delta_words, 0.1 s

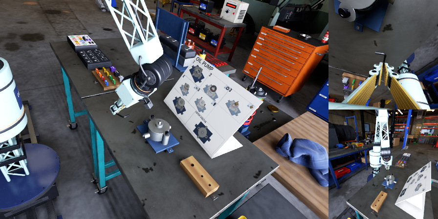R -130 572 707, -44 82 37, -64 1 -77, 6. Base. Camera 631, 10 61 79, 99 -16 0

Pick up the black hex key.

R right 17 up 8 near 10 tipnear 6 ccw 4 tipright 7 close 6 B500500500
